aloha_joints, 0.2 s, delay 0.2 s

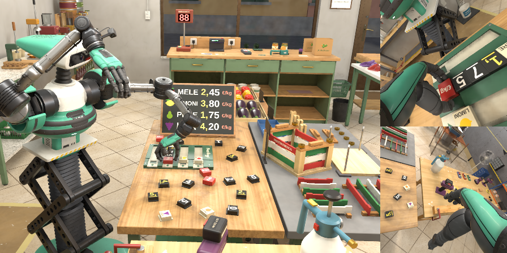R joints 123 36 -66 83 -101 106 -136, 516 -153 461, 0 0 -100, 100 0 0, 96, tips 15 -12 123, 21 106 124, 4 106 125, -13 107 122, -28 104 102. L joints 92 59 -98 91 122 -94 -115, 410 258 35, -1 -1 -100, 83 56 -1, 51, tips 15 -14 124, 24 -80 126, 6 -80 126, -10 -42 59, -22 -40 54. Torso joints 249. Base. Camera 1392 -973 775, -54 77 -35, 82 58 2
[1.603, 1.022, -1.706, 1.586, 2.121, -1.637, -2.014, 0.53, 0.015, -0.014, 0.124, 0.024, -0.080, 0.126, 0.006, -0.080, 0.126, -0.010, -0.042, 0.059, -0.022, -0.040, 0.054, 2.143, 0.620, -1.148, 1.457, -1.768, 1.858, -2.367, 1.00, 0.015, -0.012, 0.123, 0.021, 0.106, 0.124, 0.004, 0.106, 0.125, -0.013, 0.107, 0.122, -0.028, 0.104, 0.102, 0.249, 0.000, 0.000, 0.000]

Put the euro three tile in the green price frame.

[1.663, 1.071, -1.687, 1.600, 2.172, -1.651, -1.918, 0.54, 0.015, -0.013, 0.124, 0.024, -0.080, 0.126, 0.006, -0.080, 0.125, -0.010, -0.041, 0.065, -0.021, -0.039, 0.060, 2.148, 0.617, -1.147, 1.453, -1.768, 1.861, -2.368, 1.00, 0.015, -0.012, 0.123, 0.021, 0.106, 0.124, 0.004, 0.106, 0.125, -0.013, 0.107, 0.122, -0.028, 0.104, 0.102, 0.248, 0.000, 0.000, 0.000]
